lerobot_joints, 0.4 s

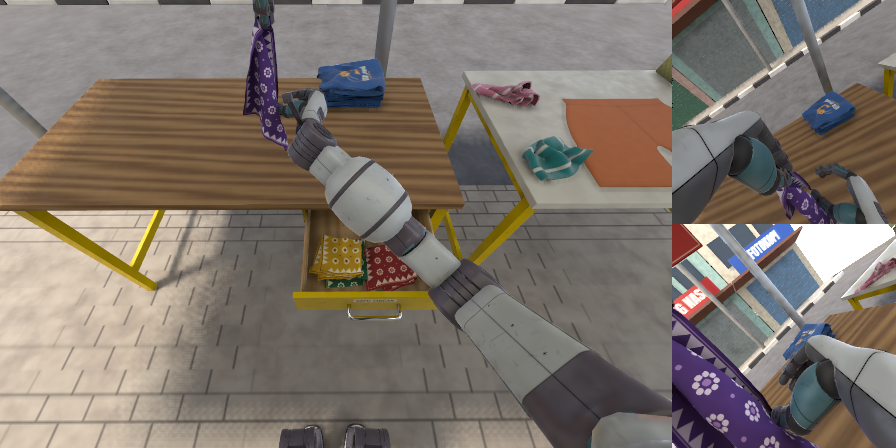R joints 62 9 -46 93 -20 -54 131, 888 132 991, 66 70 -27, 73 -69 0, 36, tips 21 30 153, 30 86 155, 6 86 154. L joints 126 39 -87 91 68 -79 56, 857 145 1201, 0 0 -100, -100 -5 0, 0, tips 18 -47 154, 28 -63 155, 6 -63 154. Torso joints 461. Base. Head 0 56. Camera 197 0 1408, 56 0 -83, 0 -100 0
{"right_j1.pos": 61.7, "right_j2.pos": 8.9, "right_j3.pos": -45.9, "right_j4.pos": 93.2, "right_j5.pos": -20.2, "right_j6.pos": -53.7, "right_j7.pos": 130.8, "right_grip.pos": 30, "right_thumb_x.pos": 20.8, "right_thumb_y.pos": 29.8, "right_thumb_z.pos": 152.8, "right_index_x.pos": 29.7, "right_index_y.pos": 86.1, "right_index_z.pos": 154.7, "right_middle_x.pos": 5.8, "right_middle_y.pos": 86.2, "right_middle_z.pos": 154.5, "left_j1.pos": 126.1, "left_j2.pos": 39.2, "left_j3.pos": -86.8, "left_j4.pos": 91.4, "left_j5.pos": 68.1, "left_j6.pos": -78.8, "left_j7.pos": 56.5, "left_grip.pos": 0, "left_thumb_x.pos": 18.4, "left_thumb_y.pos": -47.5, "left_thumb_z.pos": 153.6, "left_index_x.pos": 28.1, "left_index_y.pos": -62.8, "left_index_z.pos": 154.9, "left_middle_x.pos": 6.0, "left_middle_y.pos": -63.4, "left_middle_z.pos": 154.2, "t1.pos": 461.1, "forward.pos": 0.0, "left.pos": 0.0, "turn_left.pos": 0.0, "pan.pos": 0.0, "tilt.pos": 55.9}

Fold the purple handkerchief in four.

{"right_j1.pos": 60.9, "right_j2.pos": 8.3, "right_j3.pos": -46.8, "right_j4.pos": 94.8, "right_j5.pos": -21.5, "right_j6.pos": -55.4, "right_j7.pos": 131.2, "right_grip.pos": 30, "right_thumb_x.pos": 20.9, "right_thumb_y.pos": 29.6, "right_thumb_z.pos": 152.8, "right_index_x.pos": 30.2, "right_index_y.pos": 86.5, "right_index_z.pos": 154.8, "right_middle_x.pos": 5.8, "right_middle_y.pos": 86.3, "right_middle_z.pos": 154.4, "left_j1.pos": 126.1, "left_j2.pos": 39.2, "left_j3.pos": -86.8, "left_j4.pos": 91.4, "left_j5.pos": 68.1, "left_j6.pos": -78.9, "left_j7.pos": 56.5, "left_grip.pos": 0, "left_thumb_x.pos": 24.8, "left_thumb_y.pos": -77.6, "left_thumb_z.pos": 141.2, "left_index_x.pos": 28.8, "left_index_y.pos": -41.9, "left_index_z.pos": 146.0, "left_middle_x.pos": 6.7, "left_middle_y.pos": -55.4, "left_middle_z.pos": 149.9, "t1.pos": 461.1, "forward.pos": -0.1, "left.pos": 0.0, "turn_left.pos": 0.0, "pan.pos": 0.0, "tilt.pos": 55.9}
